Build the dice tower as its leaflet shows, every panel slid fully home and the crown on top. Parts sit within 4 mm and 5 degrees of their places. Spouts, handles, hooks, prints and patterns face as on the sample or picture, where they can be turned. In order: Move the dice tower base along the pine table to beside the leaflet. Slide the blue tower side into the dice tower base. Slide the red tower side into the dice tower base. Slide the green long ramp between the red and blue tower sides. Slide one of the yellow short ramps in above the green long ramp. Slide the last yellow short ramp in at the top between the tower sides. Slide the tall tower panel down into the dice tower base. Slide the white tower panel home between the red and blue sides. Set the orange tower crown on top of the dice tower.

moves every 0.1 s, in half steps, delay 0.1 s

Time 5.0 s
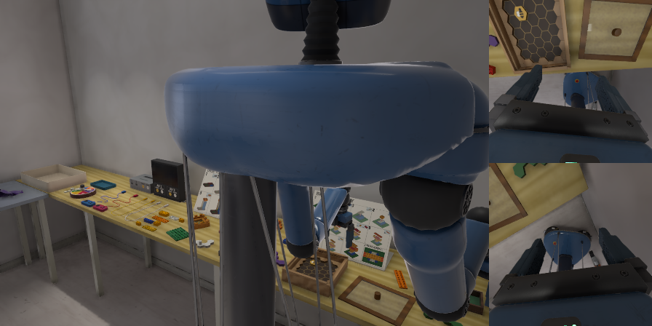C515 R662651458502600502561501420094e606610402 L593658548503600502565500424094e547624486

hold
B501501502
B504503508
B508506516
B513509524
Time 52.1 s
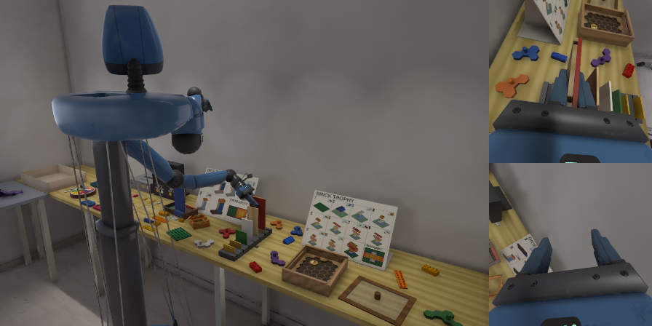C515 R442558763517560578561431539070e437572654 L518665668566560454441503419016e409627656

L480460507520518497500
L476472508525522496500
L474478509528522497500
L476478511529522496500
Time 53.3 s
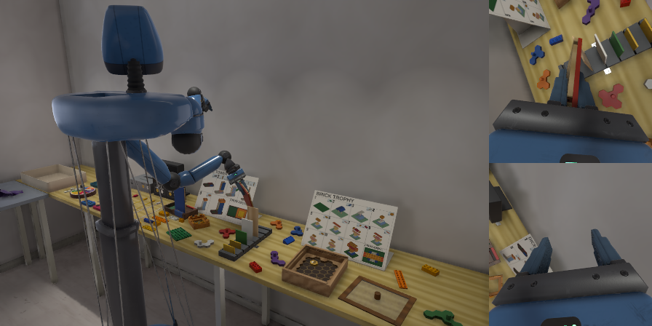C515 R442558763517560578561431539070e437572654 L500654675548582469413542476016e406630655

L467498509527526502500
L467500509527526502500
L470500510527526502500
L470500510527526502500
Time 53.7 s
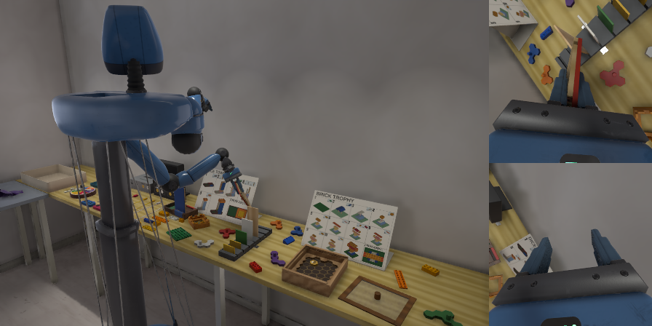C515 R442558763517560578561431539070e437572654 L493654677541588477410543503016e404631654

L468502511527526502500
L468506514527526502500
L468506514527526502500
L468504514525526504500
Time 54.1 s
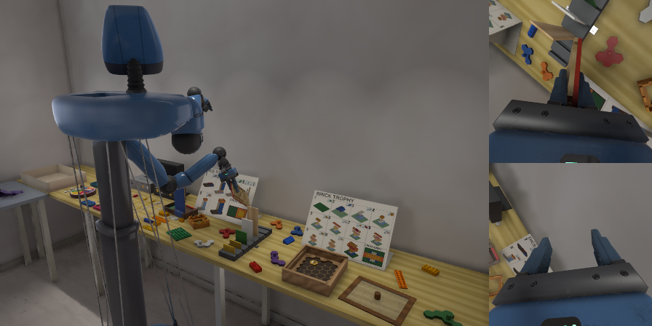C515 R442558763517560578561431539070e437572654 L487655680537592487412539526016e401633652

L469506515525524504500
L468508517525524504500
L466508518525526504500
L466506518526526505500
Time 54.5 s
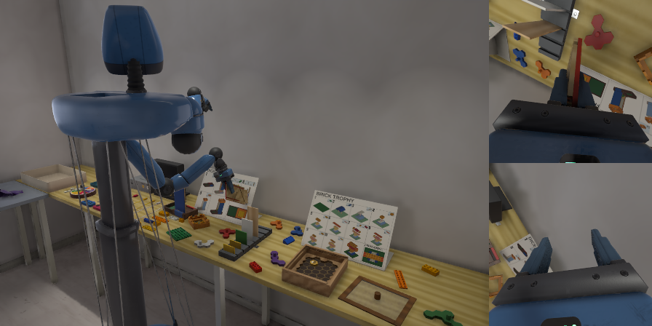C515 R442558763517560578561431539070e437572654 L479657684532595498418529550016e397636650

L466506518528526507500
L469506518525524506500
L480502513515514504500
hold
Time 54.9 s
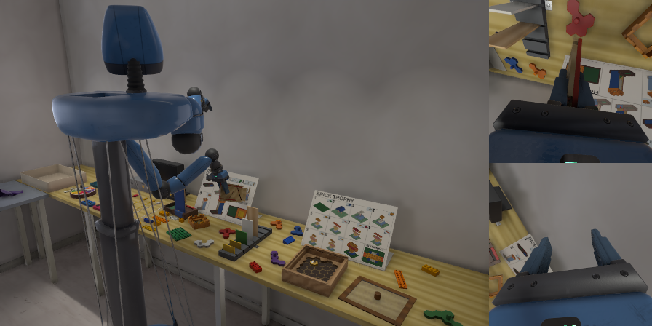C515 R441558763517560578561431539070e437572654 L473658688529595509427516566016e394638648

L500498500
hold
L497500500503502500500
L484502509511512504500
L469504518520520507500
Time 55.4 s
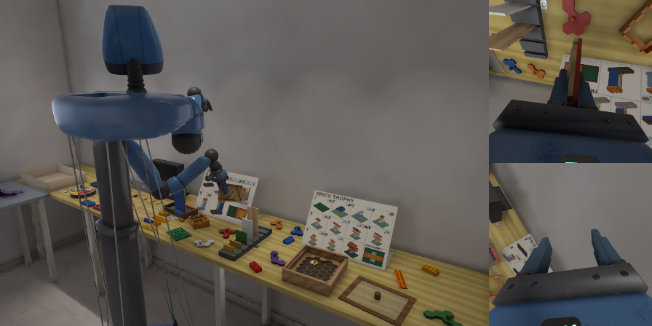C515 R442558763517560578561431539070e437572654 L471659689527595513431510571016e393639647

L461504524523524510500
L459504525524526512500
L460504527524526515500
L460502530523524518500
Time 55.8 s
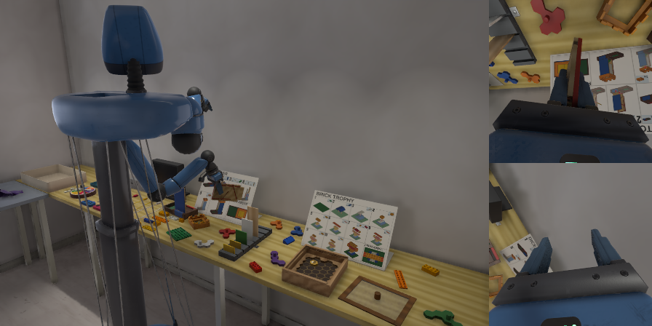C515 R441558763517560578561431539070e437572654 L462660695521595525446490584016e388641645

L460502530522524519500
L457502529520524520500
L457498532520524520500
L457498532518524521500
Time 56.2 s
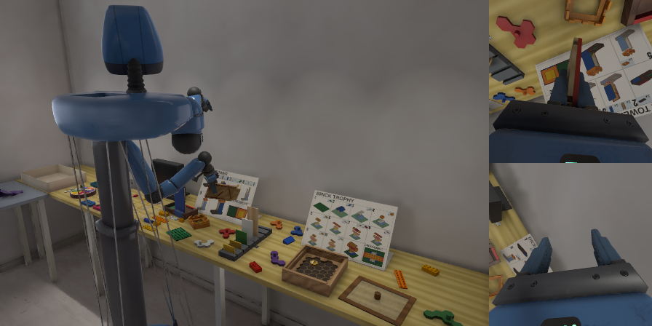C515 R442558763517560578561431539070e437572654 L454660701513593534463472589016e385642644

L457498532515522524500
L458496534515522524500
L456494535514522525500
L456494535513522528500
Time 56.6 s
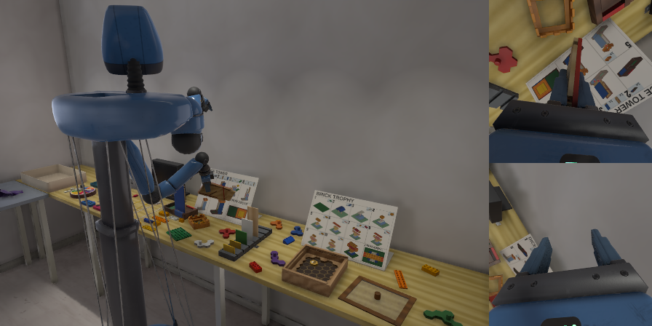C515 R442558763517560578561431539070e437572654 L444660709503590543486458590016e383643644

L457496537511522529500
L457496539509520528500
L458494541507520530500
L458494541505520531500
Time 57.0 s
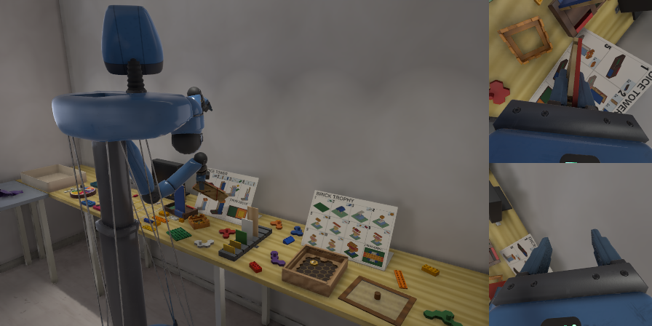C515 R442558763517560578561431539070e437572654 L434659718490586549511452587016e382643646

L461494541503518530500
L461492541501516532500
L463492540501514534500
L464494542498514534500
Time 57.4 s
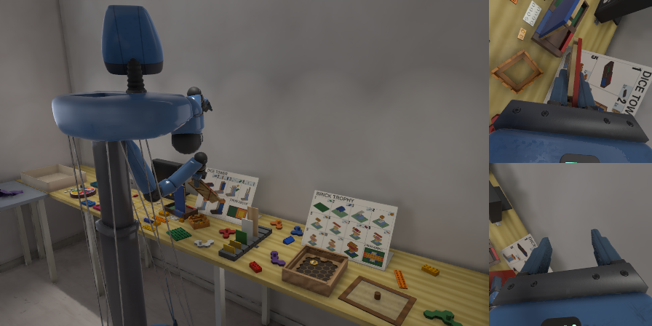C515 R442558763517560578561431539070e437572654 L426658727475582552533457584016e384642649

L465492541498514534500
L465492541498512534500
L467494539497512532500
L469496538495512534500
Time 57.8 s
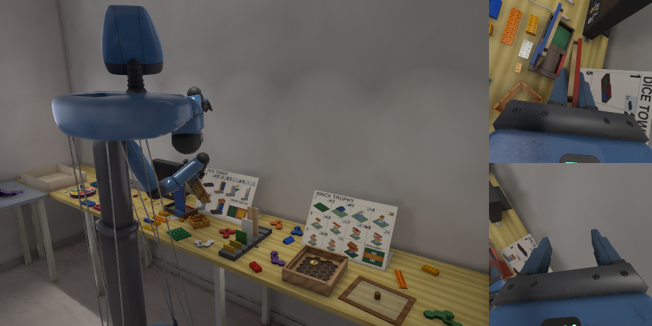C515 R442558763517560578561431539070e437572654 L418657736460575553551471581016e386639654

L469496538495510534500
L470496540495510534500
L471498539493510535500
L473502538495508534500
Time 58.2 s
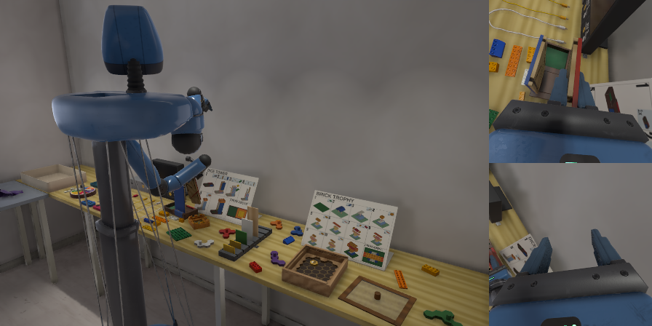C515 R442558763517560578561431539070e437572654 L411657745445564553563490577016e389637659

L480514527496506525500
L488524514498504514500
L496518505
L500506500501502502500
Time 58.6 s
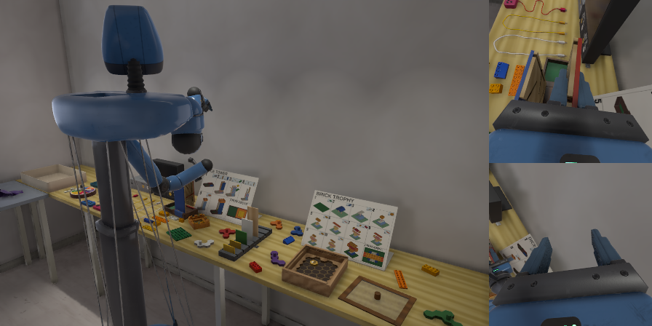C515 R442558763517560578561431539070e437572654 L408661750439558554566500575016e389636660

hold
L499498498500500500500
L499500498
L500506497
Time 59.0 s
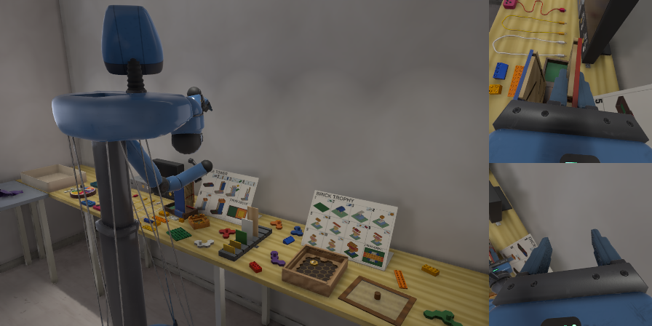C515 R442558763517560578561431539070e437572654 L408661750439558554566500575016e389636660

L502514496498500501500
L502516496
L500516497
L499516498
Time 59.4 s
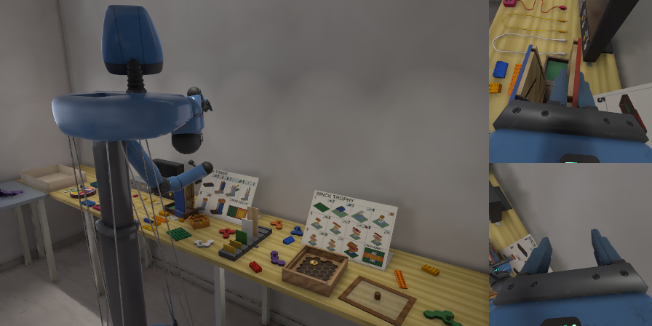C515 R442558763517560578561431539070e437572654 L408665749439558554567501575016e389636660

L500514500
hold
hold
L499502498
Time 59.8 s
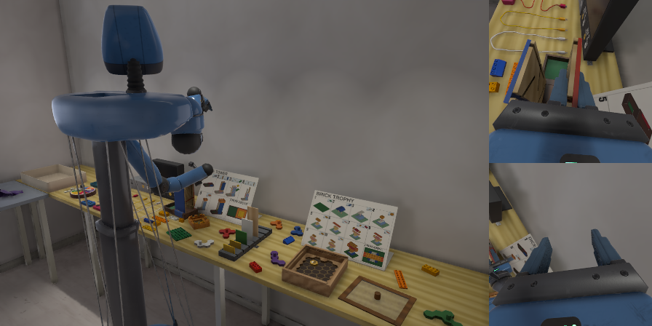C515 R442558763517560578561431539070e437572654 L408666749439557554566500575016e389636660

hold
L499504498
L500510500
L500520500
L500524500
L497524500
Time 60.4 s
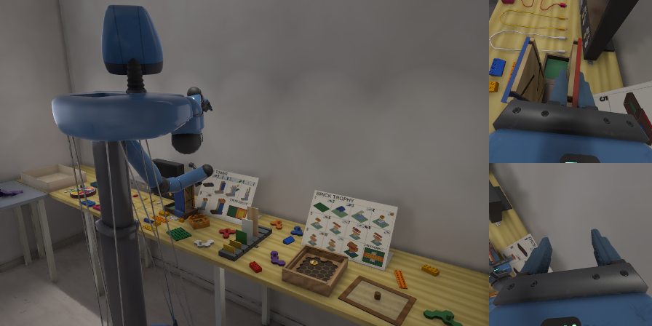C515 R442557762517560579561431539070e437572654 L409669749439557554566500575016e389636660

L497524502
L497524502
hold
L496514501
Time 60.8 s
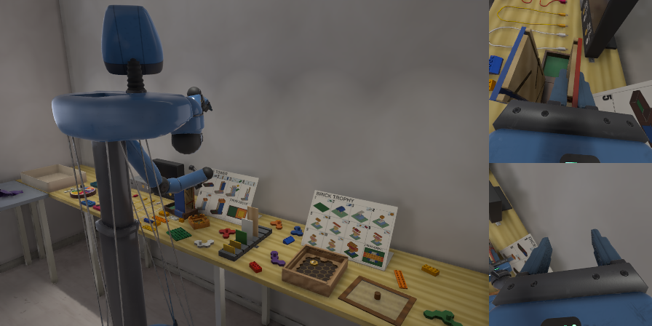C515 R441557762517559579561431539070e437572654 L409672749439558554567500575016e389636660

hold
hold
L497506500
L499502498500500500516
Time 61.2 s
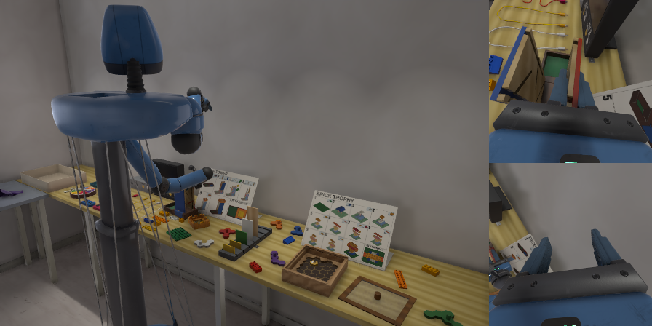C515 R442557762517559579561431539070e437572654 L408672749439558554566500575016e389636660

L499500498
hold
hold
hold
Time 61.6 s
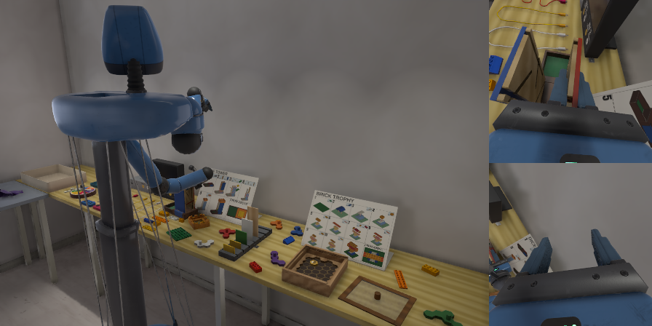C515 R442558763517560578561431539070e437572654 L408672749439558554566500575021e389636660

hold
hold
hold
L512488489
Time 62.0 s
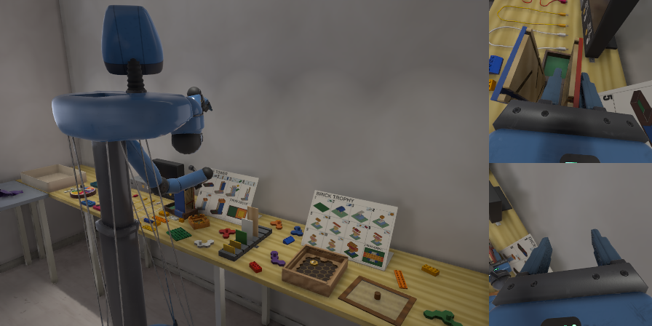C515 R442557763517560578561431539070e437572654 L408672749439558554566500575032e389636660

L524476479
L536466468
L545460459
L551460455499500498500
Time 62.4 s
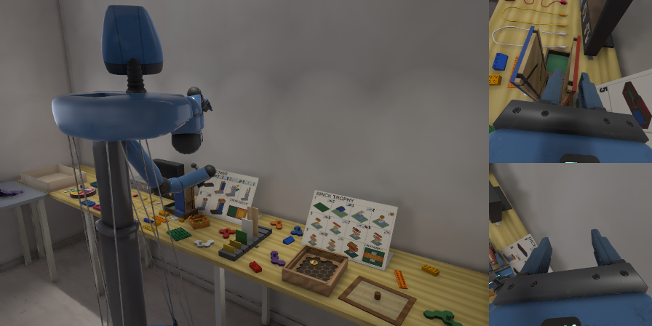C515 R442558763517560578561431539070e437572654 L416665743439558554567500575032e392636658

L553470451497500492500
L557498443494504482500
L562524436492508473500
L562538429489508468500
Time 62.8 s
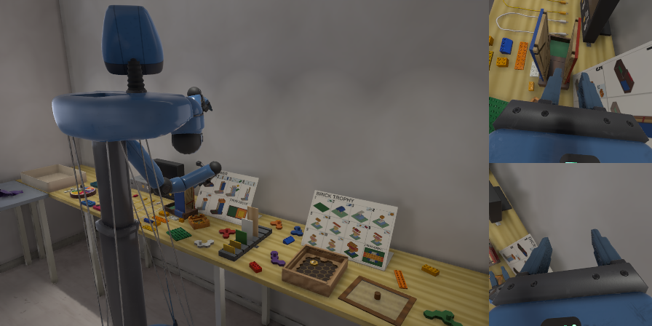C515 R442558763517560578561431539070e437572654 L430665728451569553569493572032e394637653

L561542425486506468500
L561542422485504469500
L560540420482504469500
L559536416480502470500
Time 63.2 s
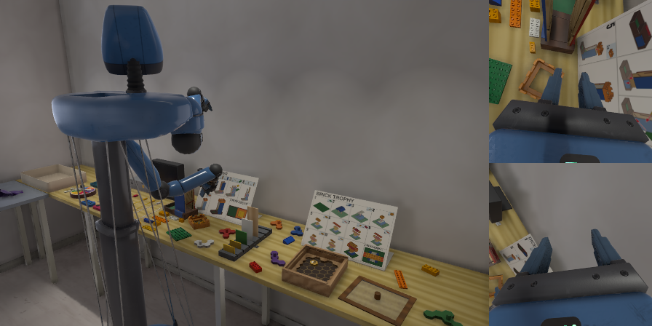C515 R442557763517560578561431539070e437572654 L442673713469583547569486571032e392639647

L557532413479500471500
L555526409480500473500
L552522406478500474500
L554518405475498476500
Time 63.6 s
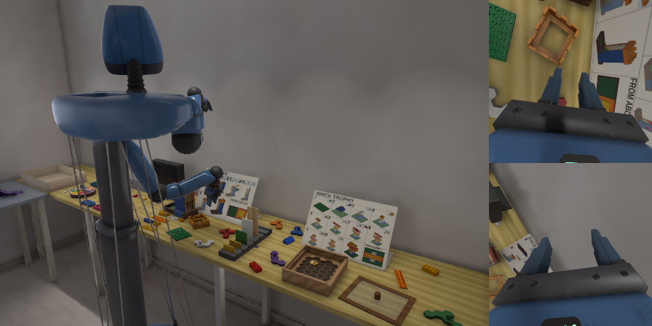C515 R442558763517560578561431539070e437572654 L456680690489595531566484574032e391641642

L554512405474498479500
L553508403474498479500
L553506403474496479500
L554506405473496480500
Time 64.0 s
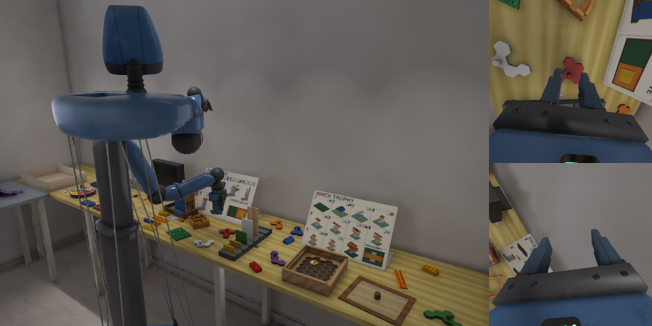C515 R442558763517560578561431539070e437572654 L468682669503599512562488578032e391641639

L557504405473498480500
L560502406473498480500
L565502409473496480500
L573504418474496479500
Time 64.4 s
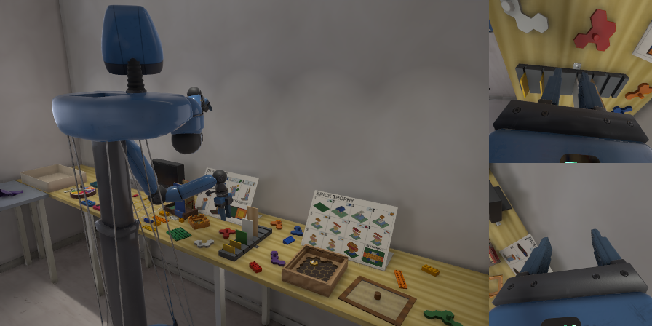C515 R441557763517560578561431539070e437572654 L479683651516599495559495580032e394640636

L576506428476496481500
L565506447481498484500
L551504465486498488500
L528502484
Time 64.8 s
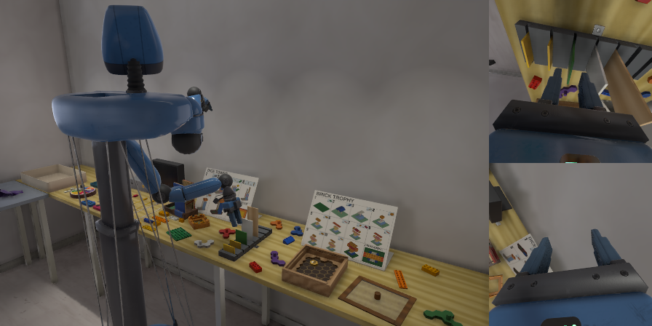C515 R442558763517560578561431539070e437572654 L493684638527594481557500582032e399638635

L509498496498500497500
hold
L498500501
hold
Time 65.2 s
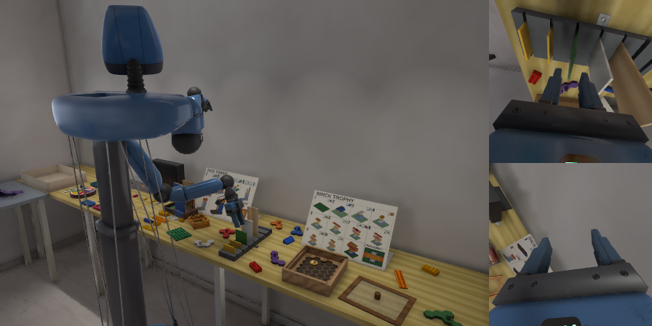C515 R441558763517560578561431539070e437572654 L494684637528594480557500582032e400638635

hold
L506520498
L511540494
L511546492
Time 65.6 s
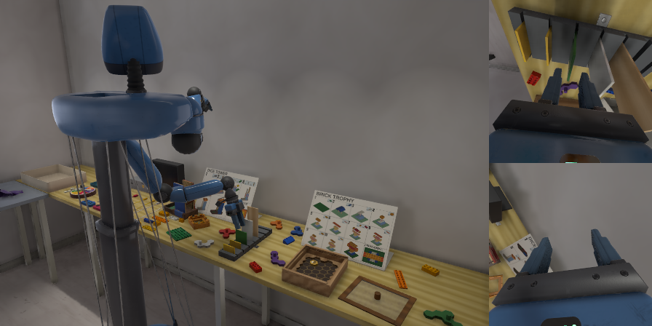C515 R442558763517560578561431539070e437572654 L495688637528594480557500582032e400637635

L511542492500498500500
L508524494
hold
hold
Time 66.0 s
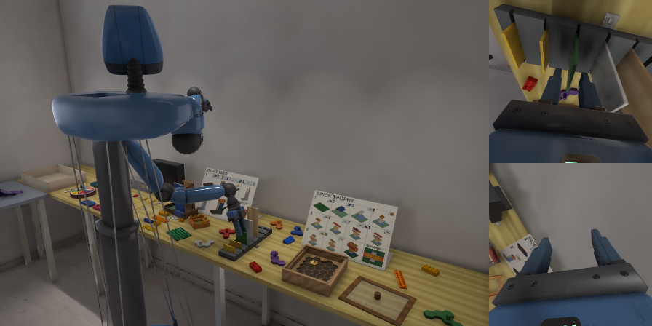C515 R442558763517560578561431539070e437572654 L497694636528594480557501582032e402636635

L497500500500500500468
hold
hold
hold
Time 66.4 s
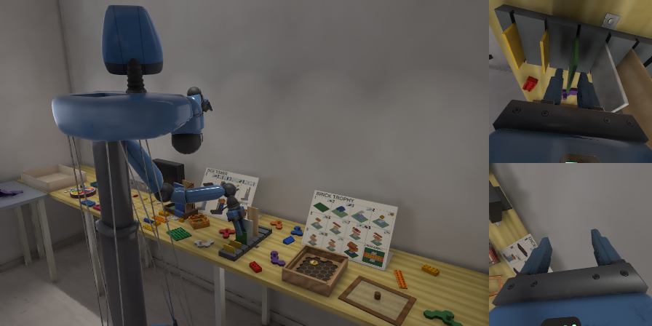C515 R442558763517560578561431539070e437572654 L497694636528594480557501582006e402637635

hold
hold
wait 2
L500486500
L498470501
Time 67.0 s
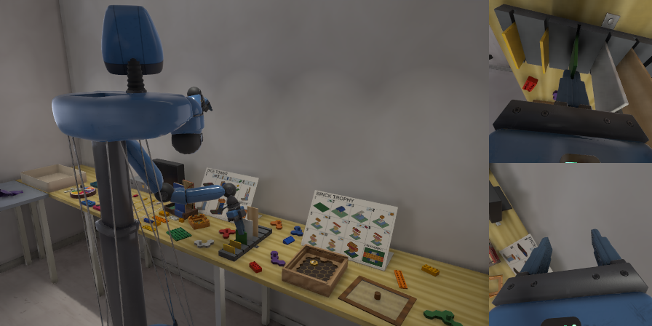C515 R442558763517560578561431539070e437572654 L497694636528594480557501582003e402637635

L488460511505494504500
L475456524509488506500
L460460537514480509500
L450470550520474510500
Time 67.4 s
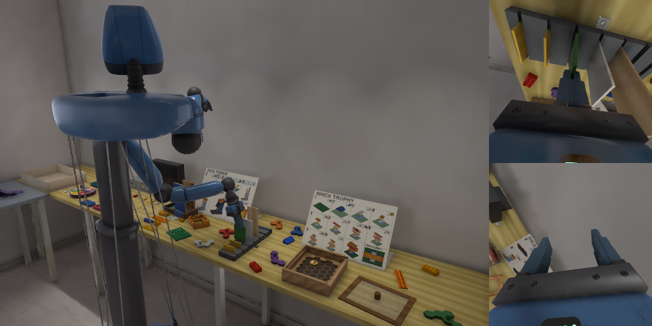C515 R442558763517560578561431539070e437572654 L493685640527595486551498586003e398638634

L447478557523472510500
L447484559523472510500
L449486563522472509500
L451488564522472509500
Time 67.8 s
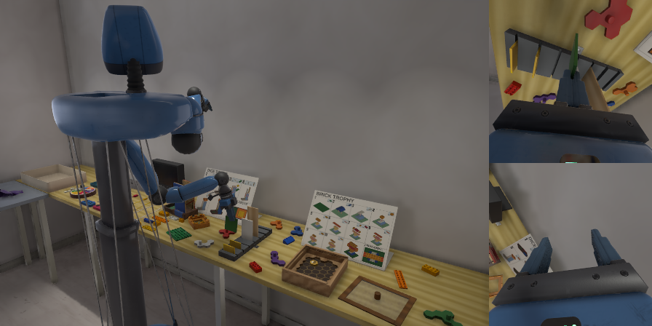C515 R441558763517560578561431539070e437572654 L482680652520598507533486594003e393641634

L452488566523472508500
L450490567525472506500
L450490567525472506500
L452492566525472506500
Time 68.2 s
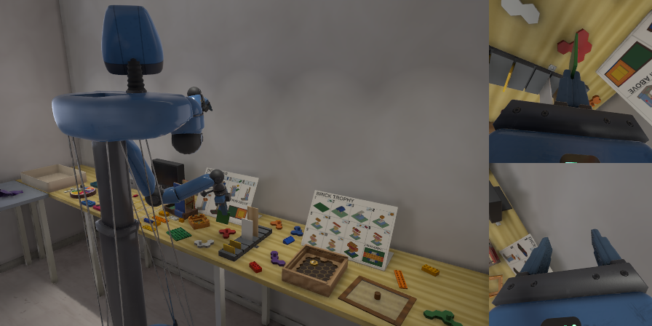C515 R442558763517560578561431539070e437572654 L469678669510595530511469594003e388643634

L453492567524472505500
L451492569525472504500
L450494567525474504500
L452494566525474504500
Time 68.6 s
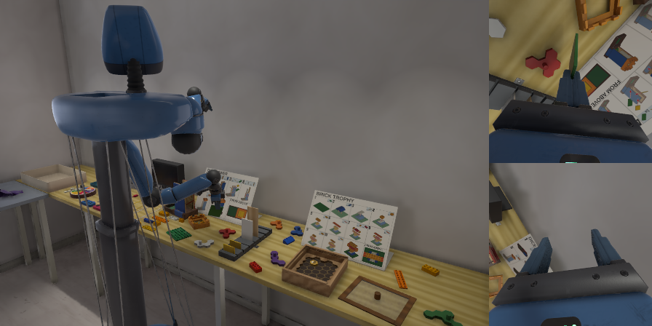C515 R442558763517560578561431539070e437572654 L460676682501589546495454589003e384644635

L452496566527474502500
L451498564527474502500
L451498564527474502500
L452498566528474501500
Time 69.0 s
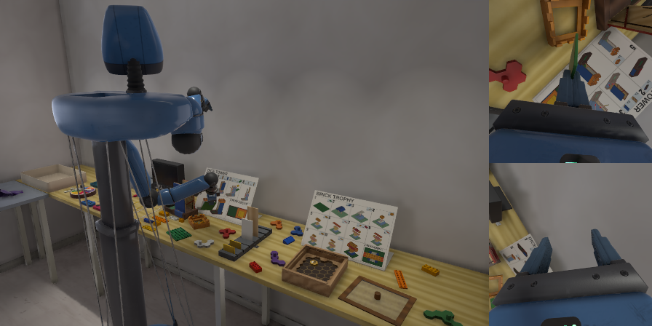C515 R442558763517560578561431539070e437572654 L449676697488578561479438575003e382644636

L451500564528476501500
L449502563527476500500
L449506563527476500500
L451508561528476501500
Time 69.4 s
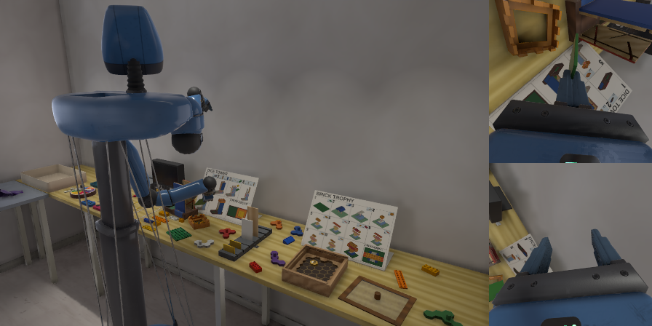C515 R442558763517560578561431539070e437572654 L438676711475564573467424555003e380645637

L451508559526480501500
L457510549520484500500
L473508528512490499500
hold
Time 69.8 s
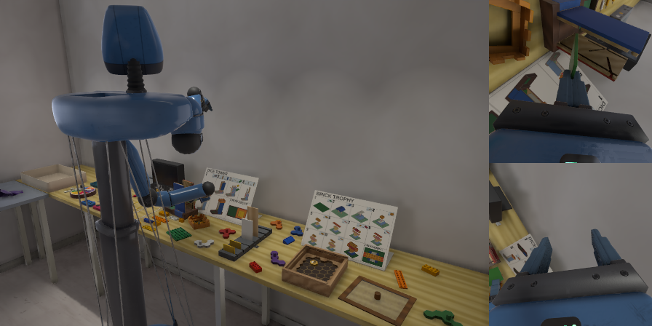C515 R442558763517560578561431539070e437572654 L428678723464551578460416536003e379645639

hold
hold
hold
L494504505
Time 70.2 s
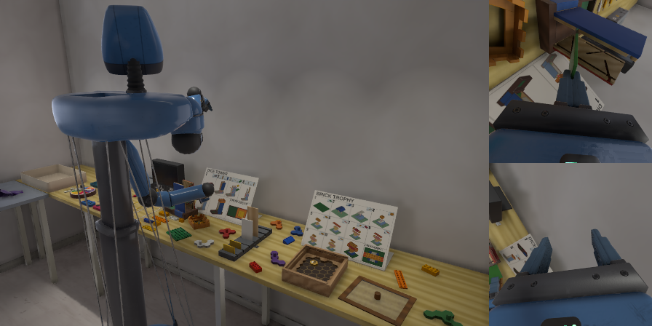C515 R442557763517560578561431539070e437572654 L428678723464550578460416535003e379645639

L486506511501500502500
L486508511
L487508510
L489508508
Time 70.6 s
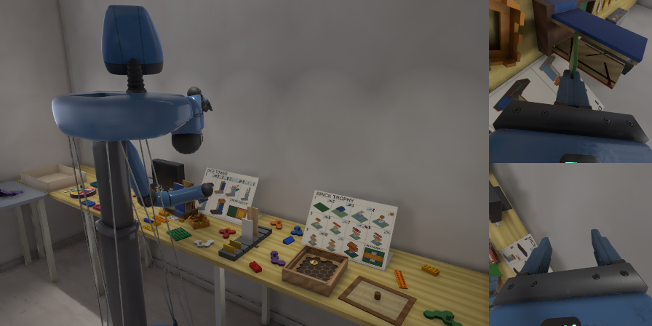C515 R442558763517560578561431539070e437572654 L426680725463550579460415535003e378645639

L489508508
L490508510
L490508510
L492504506
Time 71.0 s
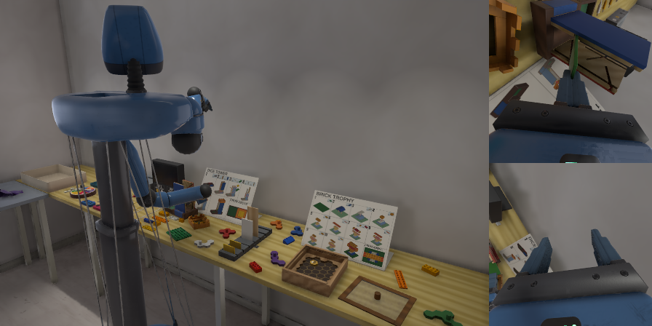C515 R442557762517560578561431539070e437572654 L423682727463550579460415535003e377645639

hold
hold
hold
L495506506499500498500
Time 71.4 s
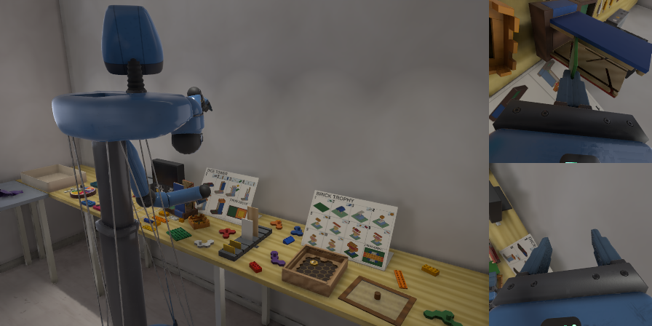C515 R442558763517560578561431539070e437572654 L423682728463550579460415535003e377645639

L487516512
L476524521497500500500
L468528527
L464530529
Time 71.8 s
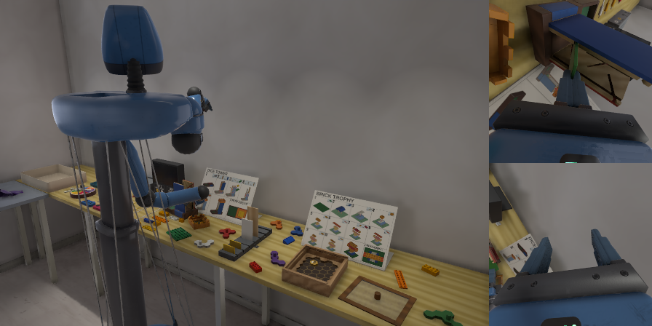C515 R442557762517560579561431539070e437572654 L418686732464551578460416536003e375645640

L465532531
L465530531
L466530528
L474526522
